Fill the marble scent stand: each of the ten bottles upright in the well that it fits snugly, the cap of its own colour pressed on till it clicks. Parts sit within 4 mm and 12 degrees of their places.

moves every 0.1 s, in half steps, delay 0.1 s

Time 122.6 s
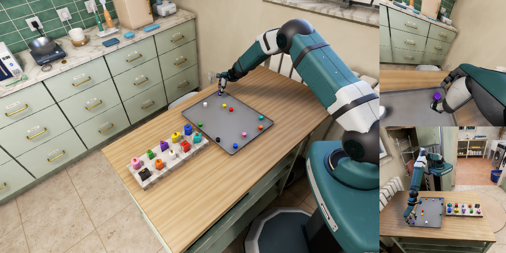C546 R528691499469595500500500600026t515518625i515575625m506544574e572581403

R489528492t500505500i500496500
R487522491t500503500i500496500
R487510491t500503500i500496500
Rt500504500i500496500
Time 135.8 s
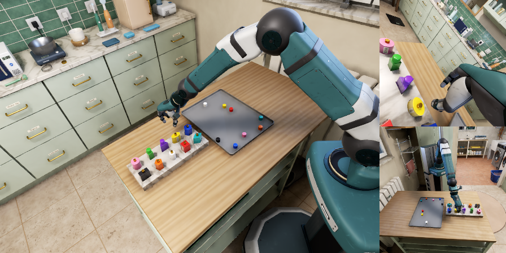C546 R469672429501600503416500554023t515521624i515573626m506543574e549560370

R562508590503526496500
R562512590503524496500
R563514592505524497500
R561522592504524499500
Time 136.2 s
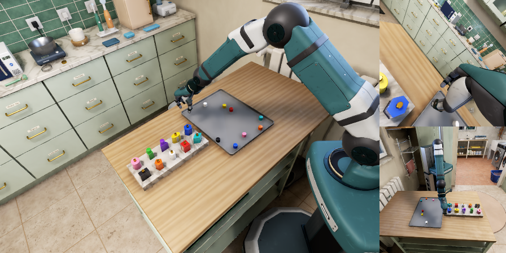C546 R486674451503600502426501567023t515521624i515573626m506543574e555563380

R558528589502524498500
R552536578502520498500
R543540563502516498500
R528546544502512498500
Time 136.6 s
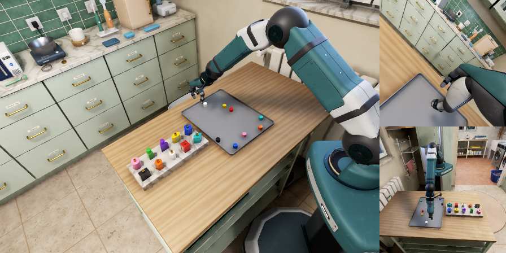C546 R500680471503600502436500577023t515521624i515573626m506543574e559570390

R515548527502508498500
R502542509502506498500
R493532496
R488518489
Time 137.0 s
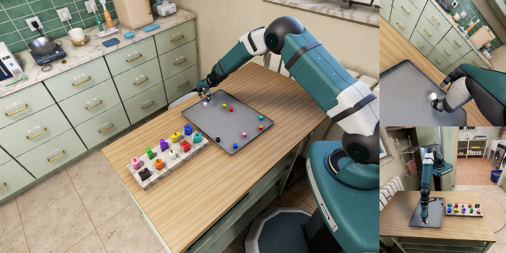C546 R506689479503600502440500580023t515521624i515573626m506543574e560576395

hold
hold
hold
R484516487t500505500i500494500
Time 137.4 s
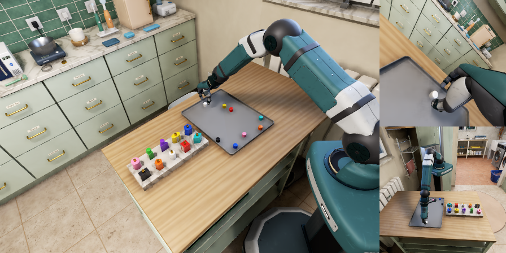C546 R506690479503600502441500580023t515521624i515573626m506543574e560577395

R484528487
R484530489t500505500i500494500
R482520486t500504500i500494500
R485512485t500504500i500494500
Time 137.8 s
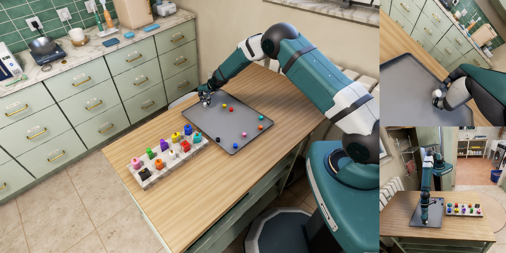C546 R506695479503600502441500580014t515526624i515567626m506543574e559581396

Rt500504500i500494500
Rt500504500i500493500
Rt500504500i501493500
Rt500502500i501496499
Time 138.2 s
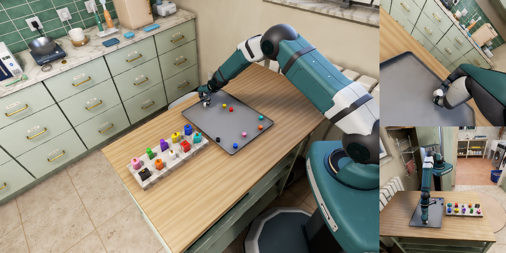C546 R506696479503600502441500580008t515529625i515561627m506543574e559581397

Rt500507498i501493497m500500498
Rt501512496i501490495m500500497
R484500487t501513496i501489496m500500497
R483486484t501513496i502488496m500500497
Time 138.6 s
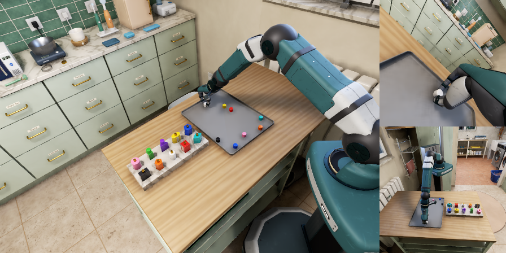C546 R506696479503600502441500580006t515530624i516559625m506544572e559581397

R482468480m500500497
R476450467502498498500m500500497
R469440451502496498500m500500497
R457438426500492498500
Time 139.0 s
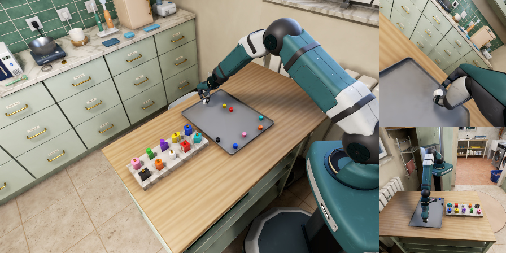C546 R504687476503600503439499579006t515531624i516560625m506544568e560573392

R446442402500488498500m500500497
R438452382500484498500
R434464371500484498500t502512497m500500497
R431474364500482498500
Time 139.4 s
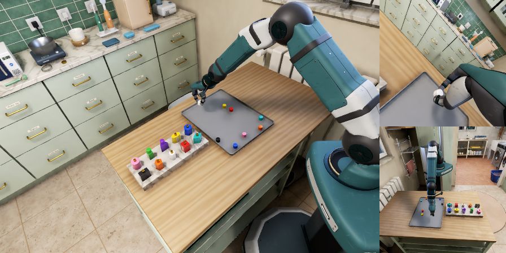C546 R496676457502600503431499572006t515531624i516560625m506544565e559561381

R428482359500480498500m500501497
R427488355501480496500
R427494355500480498500
R427498353500480498500
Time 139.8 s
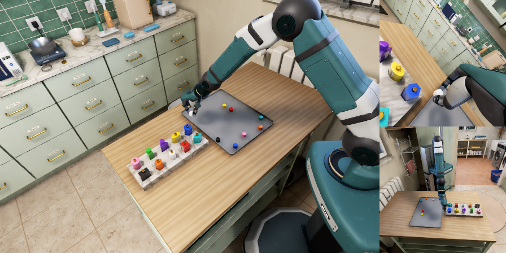C546 R486673433502600503420500560007t515530624i516560625m506545563e556555370

R428500349500478498500
R429502352502478498500
R434504357502480498500
R440506368502482498500
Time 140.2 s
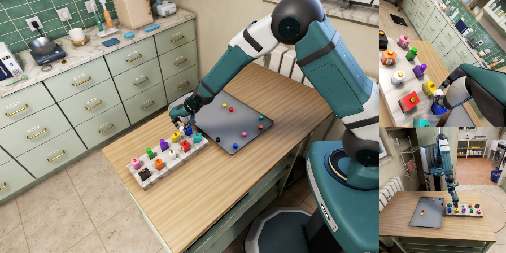C546 R476673410502600503411500546007t515530624i516560625m506545563e551553361

R446506379502484498500
R454510393502488498500
R459510406502492498500
R468512424502496498500
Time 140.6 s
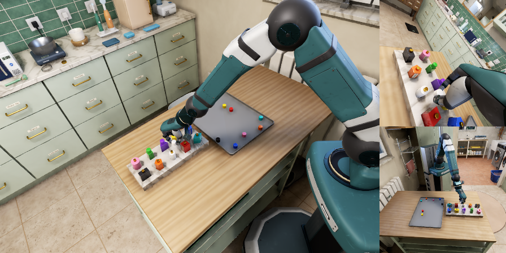C546 R470674395501600503407500536007t515530624i516560625m506545563e548553356

R475512440502498498500
hold
R483504460
hold
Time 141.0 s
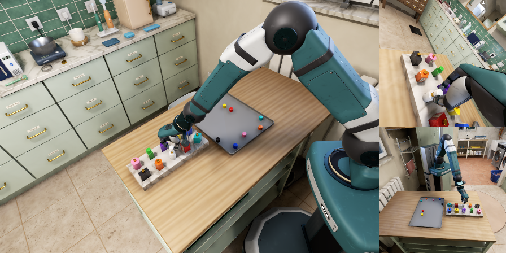C546 R468676392501600503406500534007t515530624i516560625m506545563e547554355

hold
R483502462
R481506462
R481512464
R483516464
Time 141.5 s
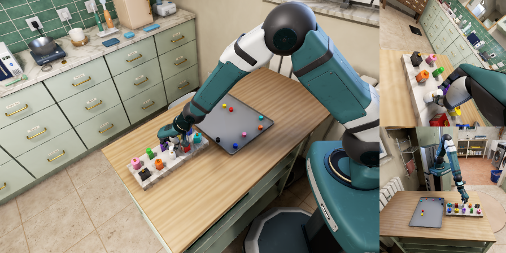C546 R468676391501600503406500534007t515530624i516560625m506545563e546555355

R487516465
R487516465
R487514465
R485512464
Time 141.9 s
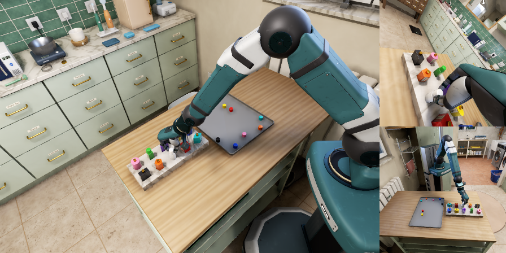C546 R468679391501600503406500534007t515530624i516559625m506545563e544557356

hold
R487508465
hold
hold
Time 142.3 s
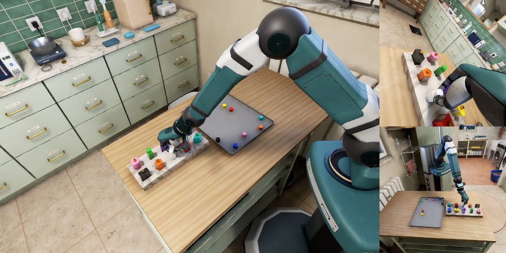C546 R468680391501600503406500534007t515530624i516559625m506545563e544557356

R487506465t501509498i501491498
R487504465t500503499i500497499
R487502465t500499500i500501500
R487498465t500497500i500503500
R489488465t500495500i500505500
R494478468t500489500i499513500m500499505
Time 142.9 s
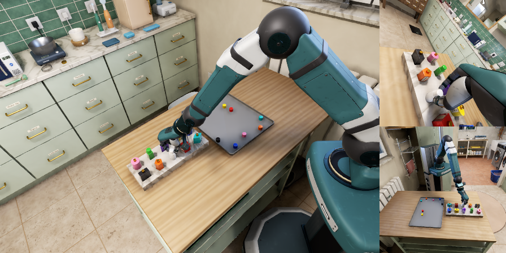C546 R468679391501600503406500534011t515527624i516563626m506545563e545556355

R512470478502508498500t500493500i499510500m500499504
R534468490502512498500m500499508
R558474505502516498500i500501500m500500506
R577486515504520499500m500500506
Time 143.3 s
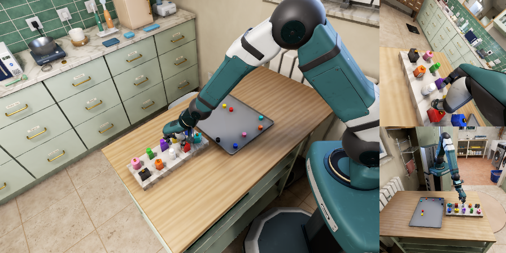C546 R480672397501600503409500541023t515520624i515573626m506544571e553550356

R587500523502524498500m500500502
R592508528503526496500m500500502
R592520530503526496500
R586530529503526496500
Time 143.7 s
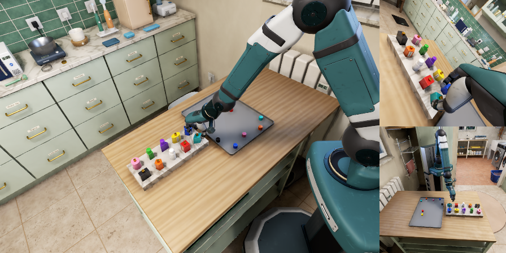C546 R502674408501600502417500556023t515520624i515573626m506543573e562545359

R571542524503524496500m500500501
R552552516503520496500
R530558504503514496500
R511556494503510496500
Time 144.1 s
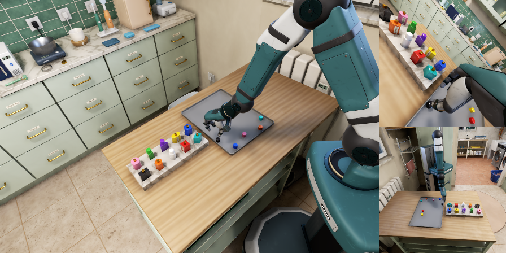C546 R516685415502600502424500565023t515520624i515573626m506543574e563549367

R496546487
R487534483
R482518480
hold
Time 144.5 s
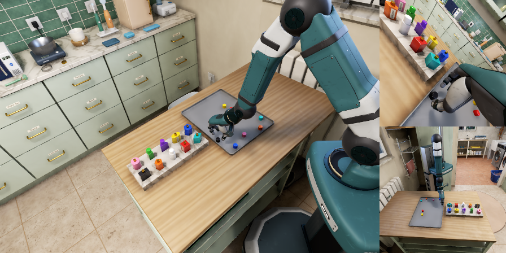C546 R517690416503600502425501566023t515520624i515573626m506543574e560553372

hold
R482516478t500505500i500493500
R482528478502502498500
R480530478t500505500i500493499
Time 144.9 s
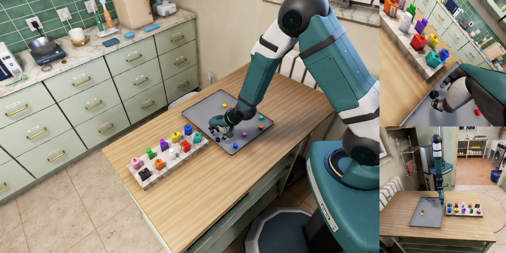C546 R518693416503600502425500566017t515524624i515568626m506543574e558555374

R480522478t500504500i500493499
R480512476t500504500
Rt500504500
Rt500504500i500496500
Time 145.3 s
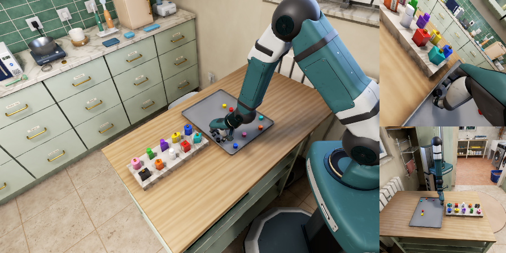C546 R518696416503600503425500566009t515528624i515562625m506543574e557557375

R478502477t500504500
Rt500501500i500501500
Rt501505499i501496499m500500499
Rt501509497i501492497m500500497
R478500475t501511497i502489497
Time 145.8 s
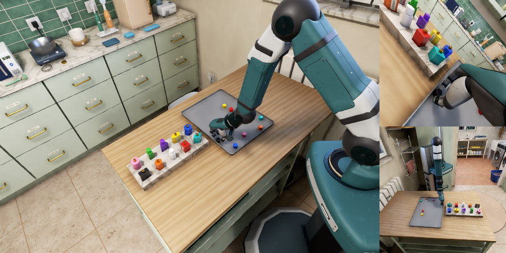C546 R518696416503600503425500566006t515530624i516560625m506544573e557557375

R478484475m500500497
R475466473502500498500t501511497i502489497m500500497
R462446466502496498500m500500497
R446432455502492498500m500500497
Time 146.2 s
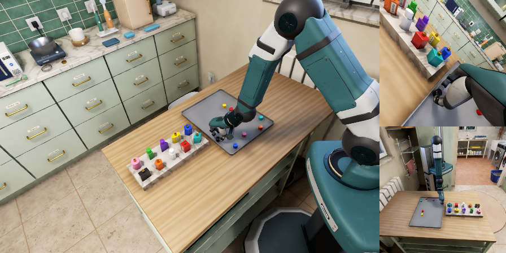C546 R516689416502600503424500565006t515531624i516560625m507544569e560553371

R421428437502486498500
R397432421500480498500m500500497
R380446407500476498500
R369460399502476498500m500500497
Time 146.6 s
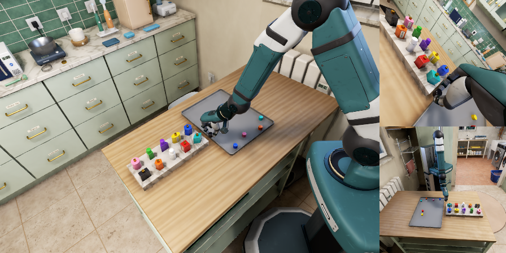C546 R504676408502600503417500555006t515531624i516560625m507544566e562546360

R366474392502476498500
R365484388502476498500
R365492388502478498500m500501498
R368498386502480500500
